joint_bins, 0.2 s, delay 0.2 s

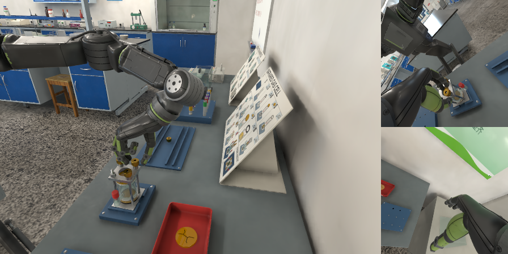R joints 117 37 -76 94 83 -98 56, 502 -149 423, 0 0 -100, 100 0 0, 96, tips 15 -12 123, 21 106 124, 4 106 125, -13 107 122, -28 104 102. L joints 92 38 -102 57 128 -111 -141, 475 283 136, -4 -13 -99, 94 33 -9, 26, tips 15 -26 124, 23 -67 126, 6 -67 126, -10 -40 65, -22 -40 58. Torso joints 449. Base. Camera 787 -55 467, -38 79 -48, 90 44 1

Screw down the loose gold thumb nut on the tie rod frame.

128 128 128 128 128 129 128 255 128 128 128 128 128 128 128 128 128 128 128 128 128 128 128 129 163 131 170 131 188 199 68 128 128 128 128 128 128 128 128 128 128 128 128 128 128 128 129 128 128 128
